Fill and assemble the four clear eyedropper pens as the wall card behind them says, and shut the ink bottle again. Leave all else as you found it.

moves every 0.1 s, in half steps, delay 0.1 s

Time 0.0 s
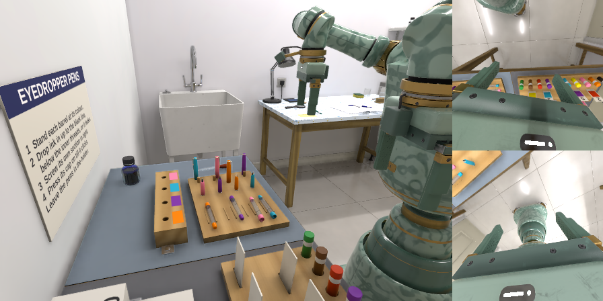C523 R558544428500600500503500600110e573484499 L569552334500600499497499400110e619469291

hold
R502496500 L502496500e502490504
R502484500e506482498 L502484500e503468514
R502470500e510466498 L502470500e505448520
R504460500500500502500e514456497 L504460500e505438520
R504450500e516450497 L502452500500500502500e507434520
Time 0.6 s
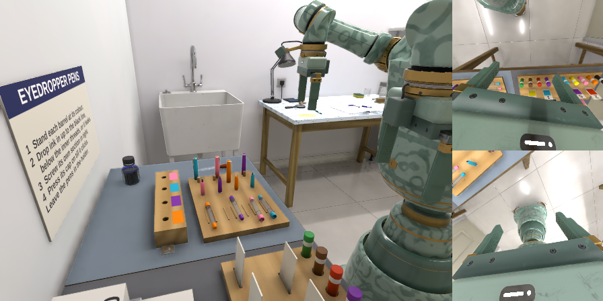C523 R558538428500600500503500600110e575477499 L569546334500600499496499400110e620459294

R502450500e514450497 L502450500e507438516
R500452500e514452497 L502452500e505444514
R500456500e512454497 L500456500e501448512
R500460502e510456496 L500460500e500452510
R500460502e510456496 L500458500e500452508
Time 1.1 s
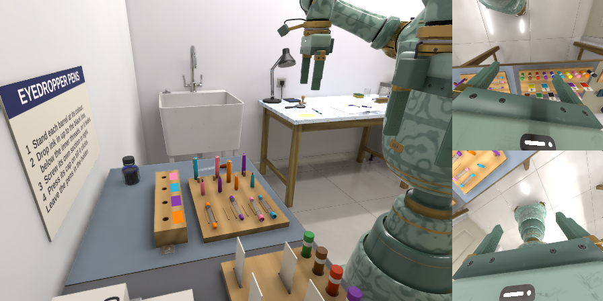C523 R558525428500600500503500600110e579464498 L569533334499600499497499400110e621443298

R502458500e510456496 L502456500e502452508
R500456500e510456496 L500456500e502452508
R500456500e510456496 L500458500e500454508
R500458500e508456496 L500458500e500454508
R500460500e508456496 L500458500e500454506
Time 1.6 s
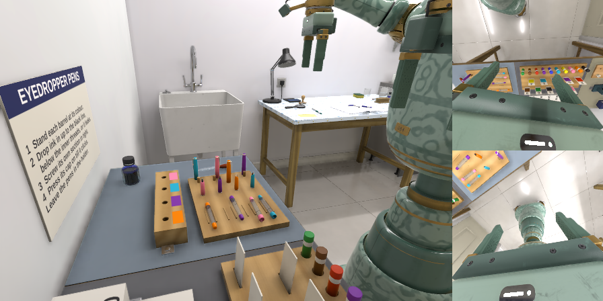C523 R558513428500600500503500600110e581452497 L569521334499600499496499400110e622430300

R500460500e508456496 L500460500e498454506
R500462500e506458496 L500464500500500498500e496456508
R500472500e504464496 L500470500e494460506
R500484500500500498500e502478498 L500482500e496474504
hold
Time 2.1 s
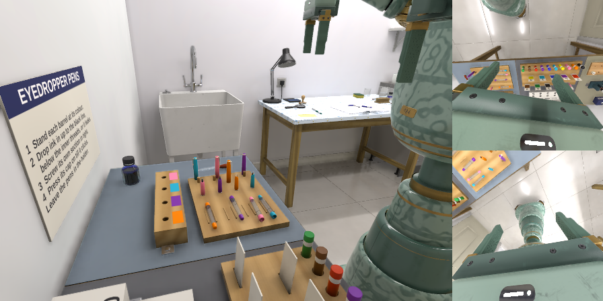C523 R558505428500600500503500600110e583442496 L569513334500600499496499400110e620419302

hold
hold
hold
hold
L501520512504520502460e491532474
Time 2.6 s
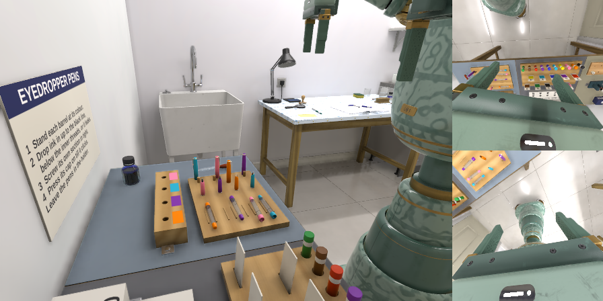C523 R558505428501600500503500600110e583442496 L569513334500600499496499400110e621419302

L501544522508542504460e482560455
L499564526512560507460
L498578534516574509460
L500584540515580513463
L500584540513580517500
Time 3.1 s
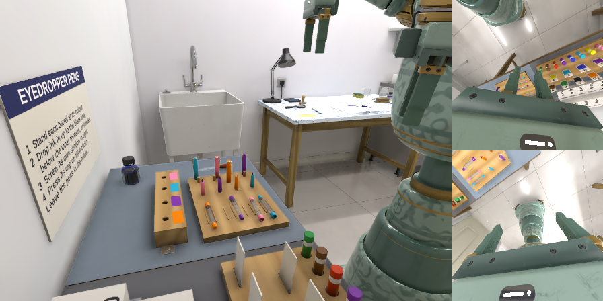C523 R558505428501600500503500600110e583442496 L568529341498600510448507415022e615434293

L500582538513578519500
L500578534513574519500
L501560528511558517500
L501540520507540512500
L502520510504520508500
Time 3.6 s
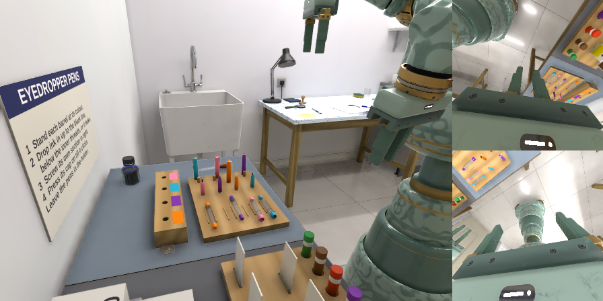C523 R558505428501600500503500600110e583442496 L568550351494597524406502467022e605453290

hold
hold
hold
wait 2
L500498494
L499494480496496500500
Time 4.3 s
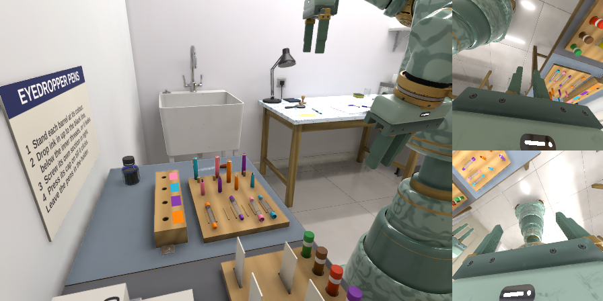C523 R558505428501600500503500600110e583442496 L568551351493597525405501469022e606454290

L496490460492490502500
L497486442490486504500
L501486428490484502500
L508486420490480500500e568520463
L514490421492478500500e578536462
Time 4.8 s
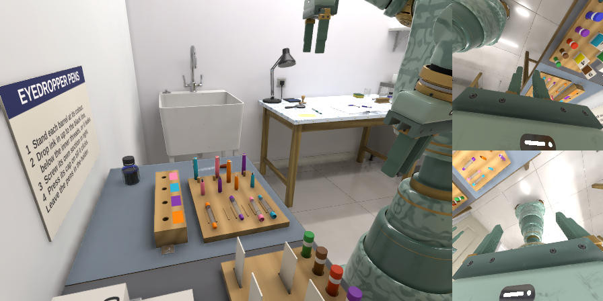C523 R558505428501600500503500600110e583442496 L568547334489598515410497456022e619455282

L521496429494480498500e582548464
L527502443496482496500e577566472
L528510463498484494500e565580481
L527518487502490494500e552594493
R500500502 L519522513506496494500e536602502
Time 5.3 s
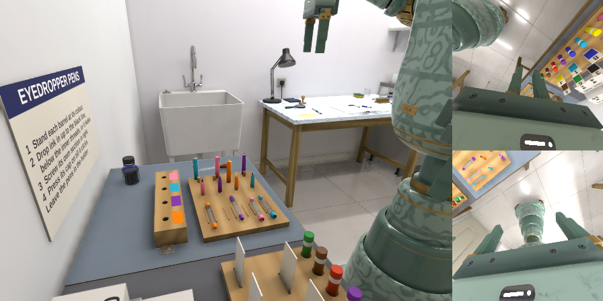C523 R558505428501600500503500600110e583442496 L575549321490599513418499443022e638476276

L510522537508504494500e513606513
L497516556510512496500e493608524
L491512568508516498500e478604533
L482504573506520502500e466590538
L478498575506522504500e458574540
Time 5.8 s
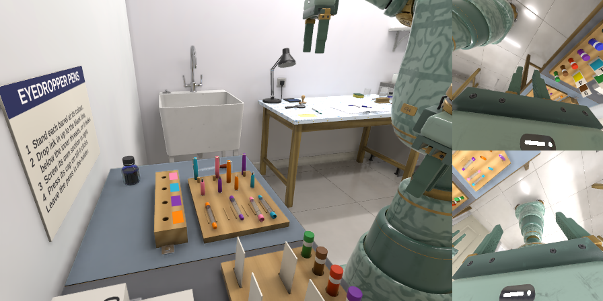C523 R558505428501600500503500600110e583442496 L574553336494598521412505453022e636503283

L479494569504522506500e456560540
L479490557502520506500e460544534
L484488545502516506500e467530528
L488490531502510504500e477520521
L495496516500506502500
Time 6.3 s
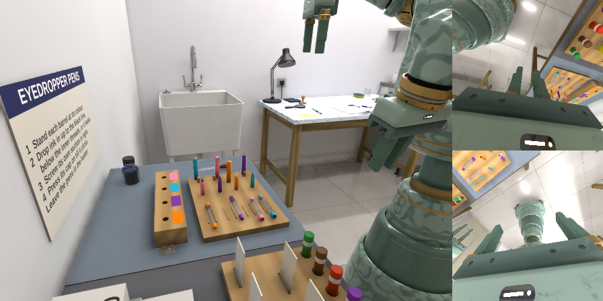C523 R558505428501600500503500600110e583442496 L569551351494597524405502468022e626515292

L500498504500502502500
hold
hold
hold
hold
R504500494498500500500
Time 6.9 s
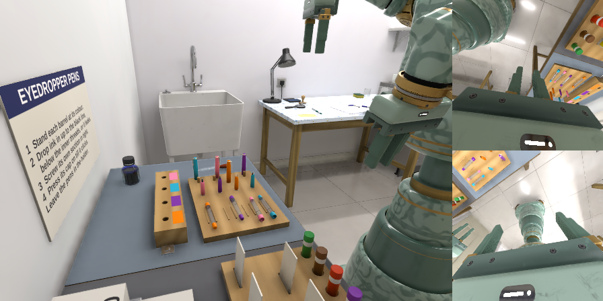C523 R558505428501600500503500600110e583442496 L568551351493597524405501469022e625515292

R511504487492500496500
R517508475484502491500e496514506
R524508465479504487500e496516506
R530506453473504485500e494524508
R537504442467508478500e492532510
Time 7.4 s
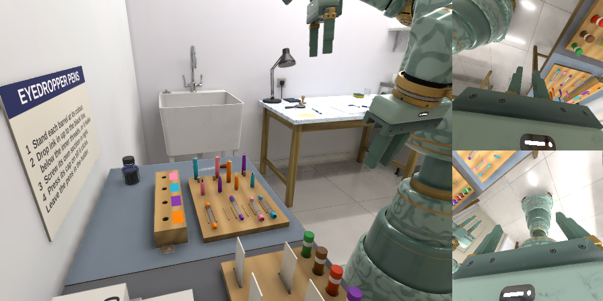C523 R563507420510598484506515599110e582446497 L568551351493597525405501469022e625515292

R543498432461512474500e491536512
R546488424455516470500e491544514
R546474420450520464500e493552520
R542460418446526457500e495552518
R534442420442534449500e497560522
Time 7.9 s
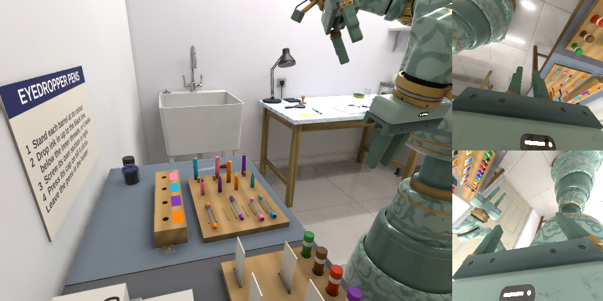C523 R575502399531576442533548581110e579457500 L568551351493597525405501469022e625515292

R520426425443538441500e499564522
R501414436443544435500e501570520
R476408451445550429500e505574520
R449410470446556419500e511576525
R422420492448558413500e515576523
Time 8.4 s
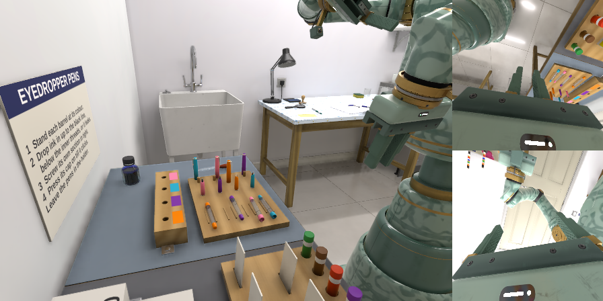C523 R572479384524515404588537529110e580475506 L568551351493597525405501469022e625515292

R397442515454560408500e521580525 L500500502
R380472536459560402500e525580523
R373506556463560398500
R374548572471560394500
R390584583475558393500
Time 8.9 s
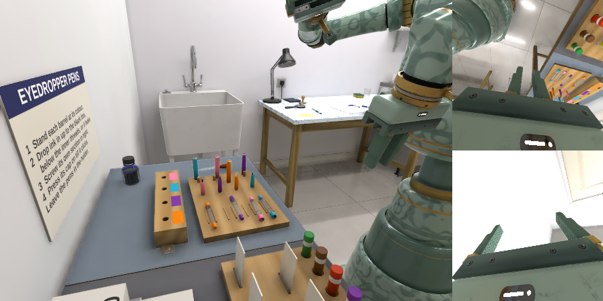C523 R540476395464485408583449476110e587494512 L568551351493597525405501469022e625515292

R409618592479556393500e543572520
R439644595485552395500e547570518
R473660593491548395500e547560518
R506664586495544398500e545550516
R532652574497540402500e538540510
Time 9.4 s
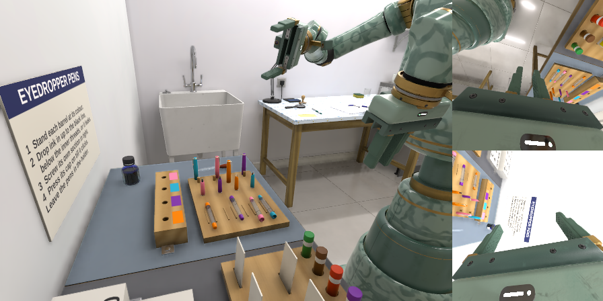C523 R527514419432532434488407466110e599510518 L568551351493597525405501469022e625515292

R551632561495536406500e530530505
R564610549494534410500e522522503
R570588539496530416500e514516499
R573568530500528424500e508514496
R571552525501524434500e506512494
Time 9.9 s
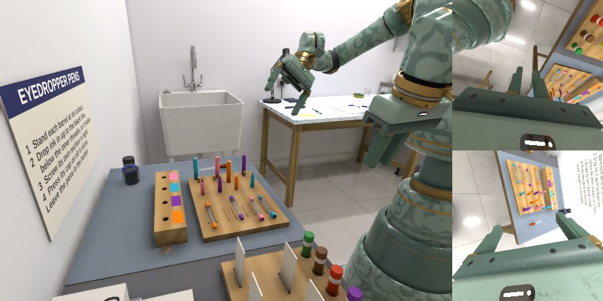C523 R544542432460576449417446485110e605517518 L568551351493597525405501469022e625515292

R569540523503520440500e506510496
R565530521505516448500e506508496
R559522519504512456500e504508496
R549514514506510464500e504506498
R541510512505508470500e502504498
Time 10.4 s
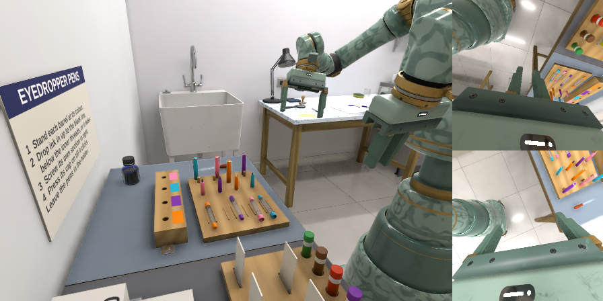C523 R560550437491589456401489497110e607519518 L568551351493597524405501469022e625515292

R532506510503506478500e502504498
R522504507503504484500e502504498
R514502505e500500498
R506500502500500496500
hold
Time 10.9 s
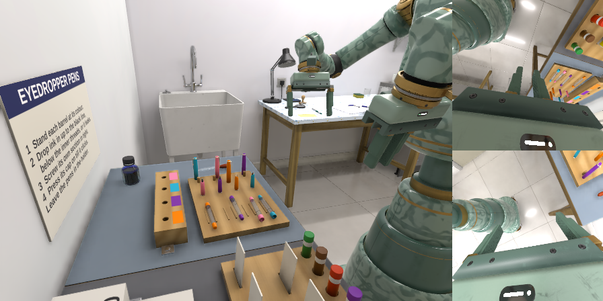C523 R566551439501590457400501501110e608520518 L568551351493597524405501469022e625515292

hold
hold
B501500501
B503500502
B506501503
B509501504
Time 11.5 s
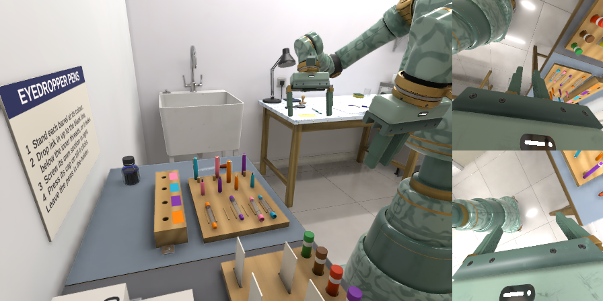C523 R565551439501590457400502500110e606520517 L568551351493597524405501469022e625515292

B512501505
B514501507
B516502508
B518502509
B521502511
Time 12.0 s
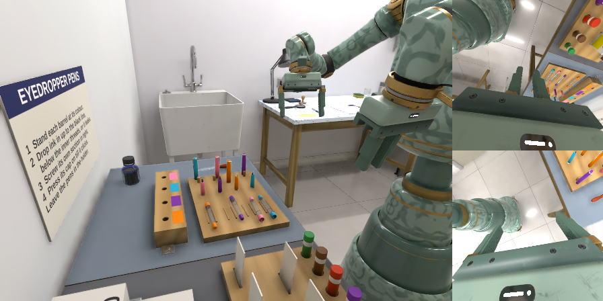C523 R557551436502590457400502498110e595520515 L562551348493597524406501466022e620515290

B523502512
B525503512
B527503513
B528503514
B529503515
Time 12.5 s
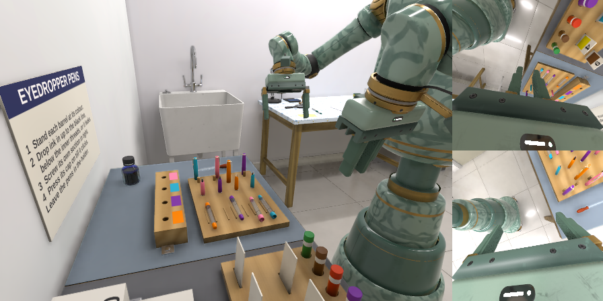C523 R544551430504590458400502494110e580520512 L553551343491597524407501463022e614515288

B530503515
B531503515
B532504516
B533504516
B532503516
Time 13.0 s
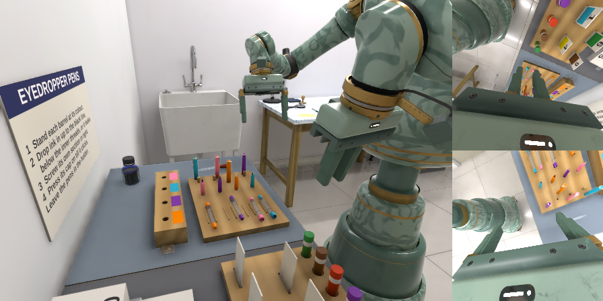C523 R524551421507590458401502487110e553520504 L539551335490597523410501457022e602515283

B531503516
B532504516
B531504515
B530503515
B529503515
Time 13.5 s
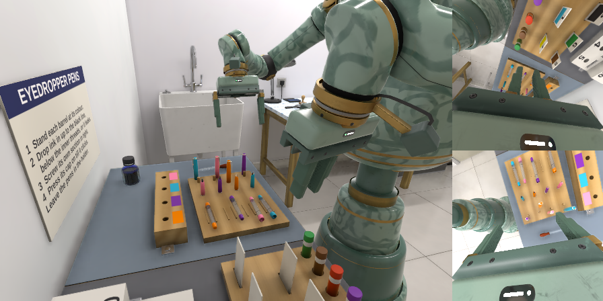C523 R506551411510590458402502481110e530520496 L526551326489597523413501451022e593515279

B528503514
B527503513
B525502512
B523502511
B521502511
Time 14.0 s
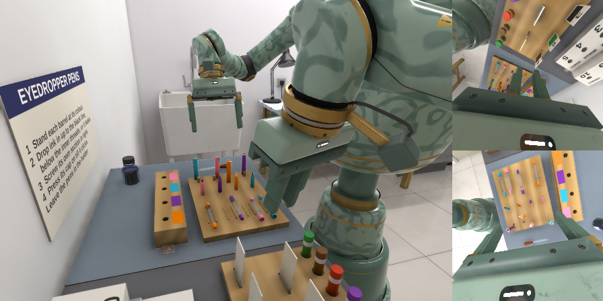C523 R492551402512590459403502476110e512520489 L516551318488597522415501447022e585515274

B518502510
B516502508
B514502507
B512501506
B509501504
